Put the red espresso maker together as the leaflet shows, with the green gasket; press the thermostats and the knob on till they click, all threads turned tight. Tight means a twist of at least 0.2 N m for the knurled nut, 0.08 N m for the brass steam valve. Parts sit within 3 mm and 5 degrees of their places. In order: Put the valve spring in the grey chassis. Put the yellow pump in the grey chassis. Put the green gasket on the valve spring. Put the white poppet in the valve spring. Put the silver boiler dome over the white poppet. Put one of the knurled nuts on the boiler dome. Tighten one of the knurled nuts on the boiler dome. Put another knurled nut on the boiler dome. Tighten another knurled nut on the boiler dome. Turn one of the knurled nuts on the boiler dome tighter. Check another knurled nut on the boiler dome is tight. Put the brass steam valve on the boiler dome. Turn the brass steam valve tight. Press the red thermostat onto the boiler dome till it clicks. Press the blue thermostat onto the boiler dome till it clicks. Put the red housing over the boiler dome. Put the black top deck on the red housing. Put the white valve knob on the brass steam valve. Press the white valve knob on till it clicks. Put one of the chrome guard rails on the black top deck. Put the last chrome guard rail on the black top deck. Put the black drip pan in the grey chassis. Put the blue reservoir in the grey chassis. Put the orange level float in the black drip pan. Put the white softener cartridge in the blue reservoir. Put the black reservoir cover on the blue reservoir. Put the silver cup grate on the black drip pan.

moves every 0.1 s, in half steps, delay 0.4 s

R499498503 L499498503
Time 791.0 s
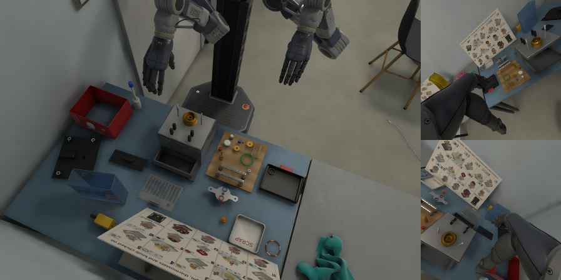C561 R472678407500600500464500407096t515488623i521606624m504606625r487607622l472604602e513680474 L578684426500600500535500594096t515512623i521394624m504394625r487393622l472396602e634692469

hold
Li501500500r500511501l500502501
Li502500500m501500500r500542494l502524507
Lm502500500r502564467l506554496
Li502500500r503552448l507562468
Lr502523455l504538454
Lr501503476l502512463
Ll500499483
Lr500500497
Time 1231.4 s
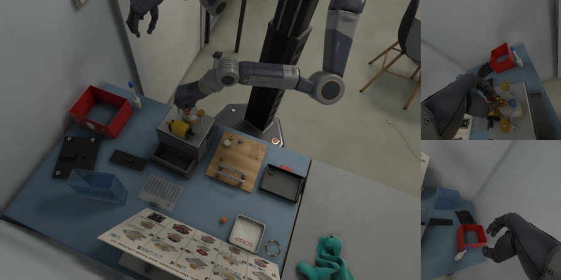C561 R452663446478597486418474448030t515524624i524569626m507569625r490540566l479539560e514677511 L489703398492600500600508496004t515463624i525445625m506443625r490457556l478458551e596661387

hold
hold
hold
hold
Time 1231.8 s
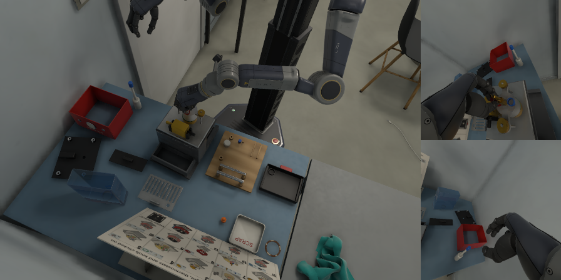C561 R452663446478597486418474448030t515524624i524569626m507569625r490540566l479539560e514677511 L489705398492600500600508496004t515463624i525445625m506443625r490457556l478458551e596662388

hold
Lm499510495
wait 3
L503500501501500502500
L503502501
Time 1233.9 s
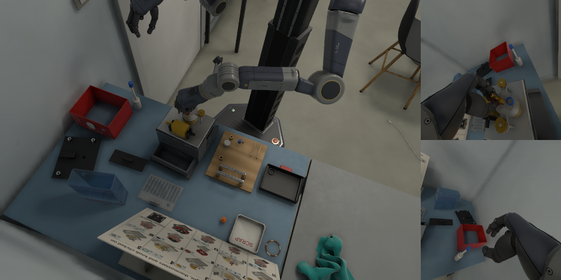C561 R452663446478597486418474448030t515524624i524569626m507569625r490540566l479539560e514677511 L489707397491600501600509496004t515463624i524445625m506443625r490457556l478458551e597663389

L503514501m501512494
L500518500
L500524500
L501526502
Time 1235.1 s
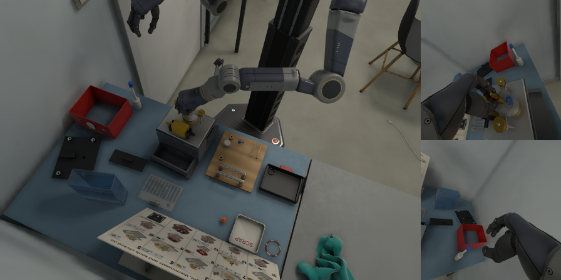C561 R452663446478597486418474448030t515524624i524569626m507569625r490540566l479539560e514677511 L489708397490599500599510497003t516462624i525446625m506444625r490457556l478458551e597663390

hold
hold
hold
hold
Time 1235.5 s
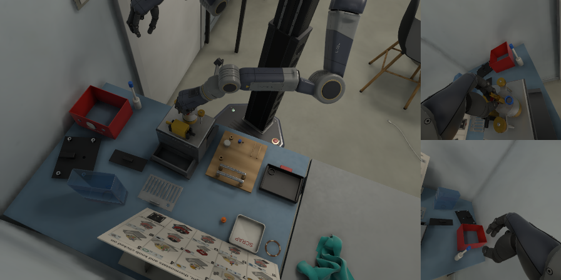C561 R452663446478597486418474448030t515524624i524569626m507569625r490540566l479539560e514677511 L489708397490599500599510497002t516462624i525446625m507443625r490457556l478458551e598664390

L501498502
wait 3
Lt501484494i497507497m499508496
Lt500497499i499501499m500502499
Lt500501500i500499500m500499500
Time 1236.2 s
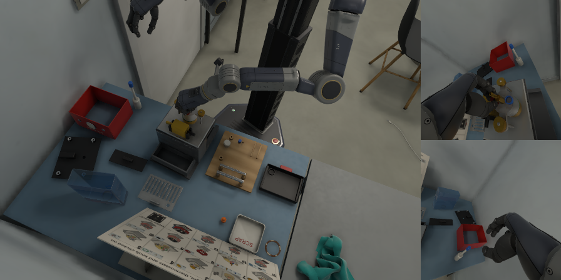C561 R452663446478597486418474448030t515524624i524569626m507569625r490540566l479539560e514677511 L489708397490599500599510497002t516462624i525446625m507443625r490457556l478458551e598664390

Lt500502500i501498500m501497500
Lt500503500i500497500m500496500
Lt500505500i500493500m500494500r500501501l500501501
Lt499506500i499492500m500495500r500501502l500500503
Lt499504500i499495500m500497500r500501505l500501504
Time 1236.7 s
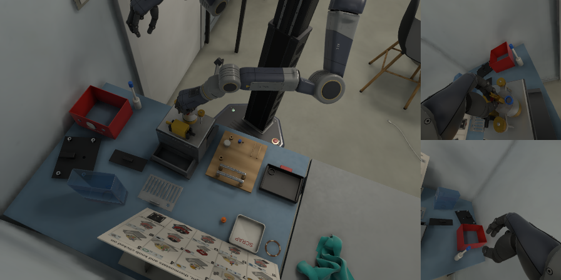C561 R452663446478597486418474448030t515524624i524569626m507569625r490540566l479539560e514677511 L489708397490599500599510497007t516464624i526444625m506442625r490457556l478458551e598664390

Lr500501504l501502506
Li499500500r500501506
L501506502m500501500r500501505l500501502
L501518502501500497500r500501505l500500502
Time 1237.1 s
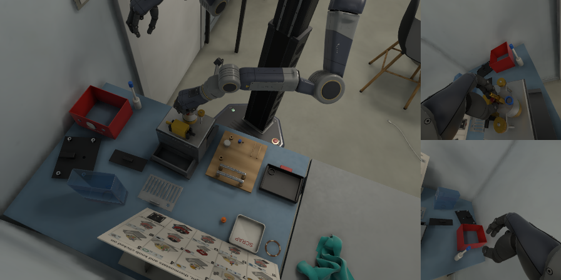C561 R452663446479597486418474448030t515524624i524569626m507569625r490540566l479539560e514677511 L489708397490599500599510497018t515469624i525437625m507436625r490458557l478458553e598664390

L501520502r500500502
L503506501r500500501
L501494502i500500501
L498482501l501501501
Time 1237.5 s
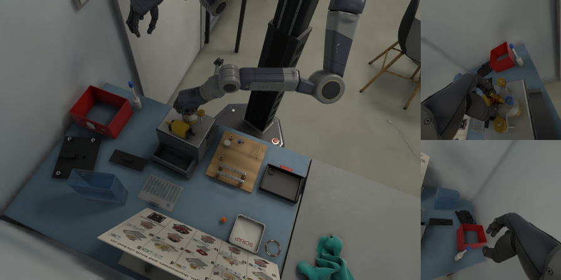C561 R452663446478597486418474448030t515524624i524569626m507569625r490540566l479539560e514677511 L489709397490599501599510497019t515470624i524436625m506436625r490459564l478460557e598664390

L500472500
L504476502
L504482502
hold
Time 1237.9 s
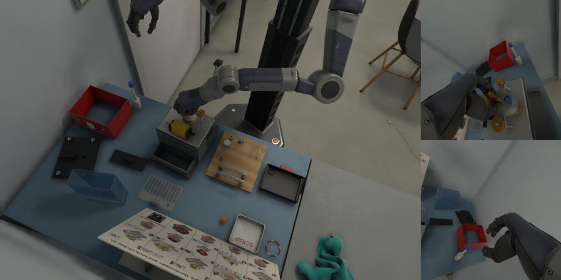C561 R452663446478597486418474448030t515524624i524569626m507569625r490540566l479539560e514677511 L489709397491600501600509497019t515470624i524436625m506436625r490460566l478460559e597663390

hold
hold
hold
hold
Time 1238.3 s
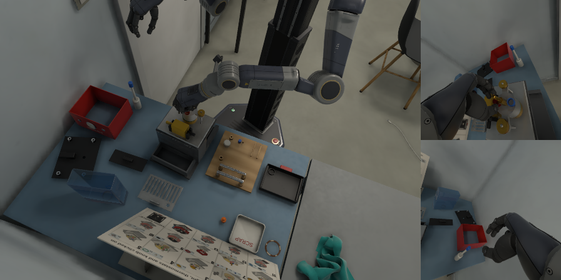C561 R452663446478597486418474448030t515524624i524569626m507569625r490540566l479539560e514677511 L489705397491600501600509497019t515470624i524436626m506436625r490460566l479461560e597663389

hold
hold
L505470502500502500500t500501500i500499499m500499500
L510444501500504500500
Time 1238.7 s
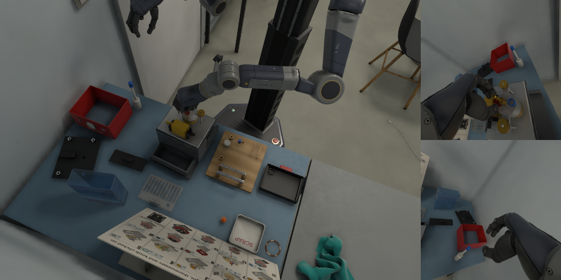C561 R452663446479597486418474448030t515524624i524569626m507569625r490540566l479539560e514677511 L489705397491600501600509497019t515470624i524436626m506436625r490460566l479461560e597663389

L530438499499516498500i500499500e513476470
L549448497499528498500
L568476494500534500500
L579506494502536499500
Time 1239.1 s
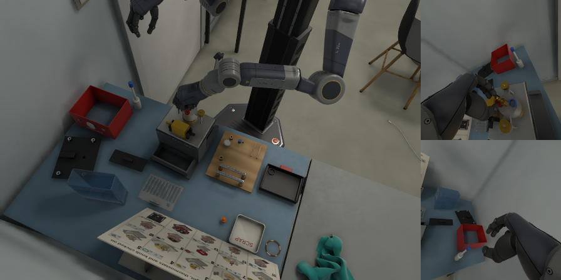C561 R452663446478597486418474448030t515524624i524569626m507569625r490540566l479539560e514677511 L490697398491600501599509493020t515471624i524435625m506436625r490460566l479461560e597661387

L582522495501534497500
L580528496501534497500
L579530497502536499500
L578532495500536500500e549496509
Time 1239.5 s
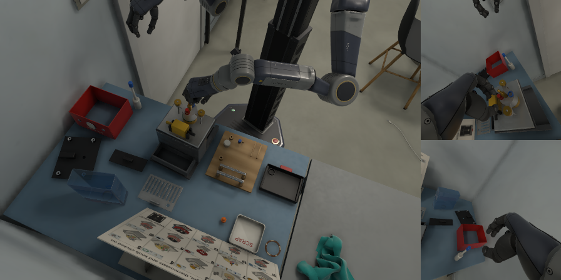C561 R452663446479597486418474448030t515524624i524569626m507569625r490540566l479539560e514677511 L505694396492600503595509469021t515471624i524435626m506436625r490460566l479461560e608659384

L578532495499536498500
L578534495501536497500
L573542495501534497500
L564552496499534498500
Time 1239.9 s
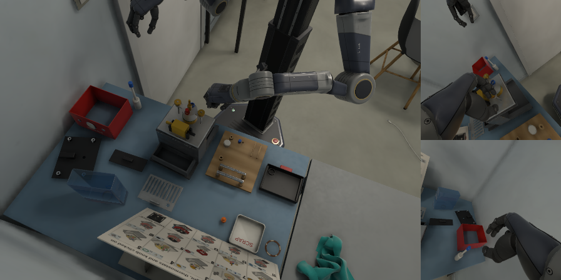C561 R452663446479597486418474448030t515524624i524569626m507569625r490540566l479539560e514677511 L523700395493600504583508445021t515471624i524435626m506436625r490460566l479461560e620660387

L552562498500536500500
L538570499500536500500
L526576501499534498500
L519580501499532498500e466500485
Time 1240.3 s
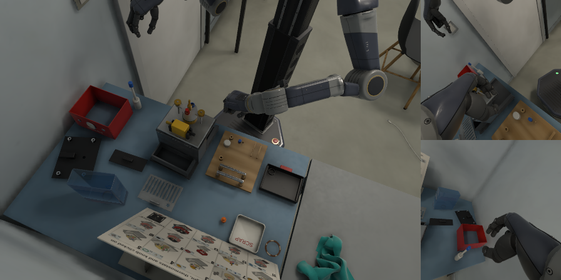C561 R452663446478597486418474448030t515524624i524569626m507569625r490540566l479539560e514677511 L536709394495600505568507427021t515471624i524435626m506436625r490460566l479461560e628659390

L513584499499528498500
L509586500499522498500
L504584502500512500500
L504576502498504501500
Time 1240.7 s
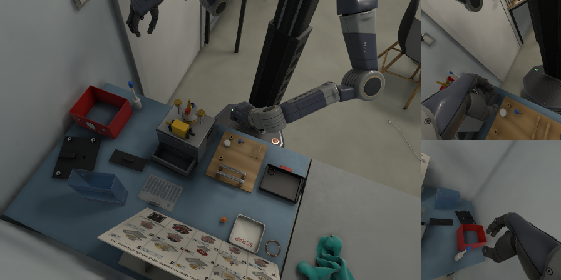C561 R452663446478597486418474448030t515524624i524569626m507569625r490540566l479539560e514677511 L543728393497600506544507411021t515471624i524435626m506436625r490460566l479461560e623660389

L503554501
L501530502
L501512502
hold
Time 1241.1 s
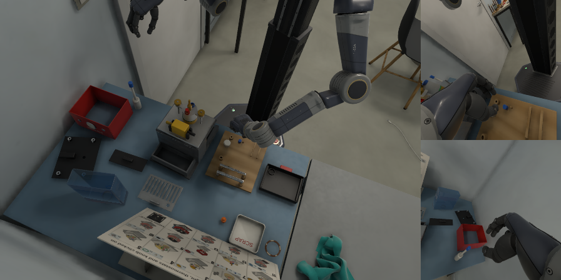C561 R452663446478597486418474448030t515524624i524569626m507569625r490540566l479539560e514677511 L544746393498600507537507407021t515471624i524435626m506436625r490460566l479461560e615663390

hold
hold
hold
hold
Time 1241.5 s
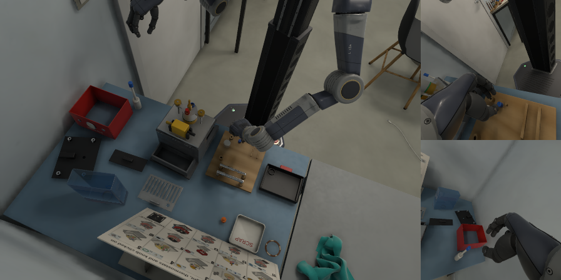C561 R452663446478597486418474448030t515524624i524569626m507569625r490540566l479539560e514677511 L544749393498600506537506407021t515471624i524435626m506436625r490460566l479461560e613664391

hold
L501518497
L502536495501500502500e475500496
L502538499
L502532499
L501518502
hold
